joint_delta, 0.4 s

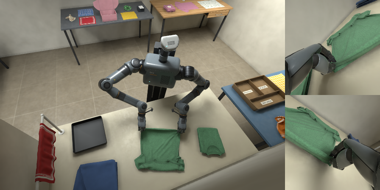R joints 74 56 -119 127 0 -64 119, 453 -64 53, 13 3 -99, 98 16 13, 0, tips 16 44 121, 24 57 124, 6 58 124, -13 53 121. L joints -27 48 -27 136 -14 -59 63, 401 252 56, 15 1 -99, -98 -17 -15, 0, tips 17 -44 121, 25 -58 124, 6 -57 123, -13 -53 121. Torso joints 689. Base. Camera 951 -14 1252, -58 -8 -81, -20 98 4

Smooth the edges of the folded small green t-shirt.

R555531514528483478501500t506532482i498478490m500487494r500499500 L522509540542487488499500t505470482i498522490m500510496r500500500 T491 B500500500
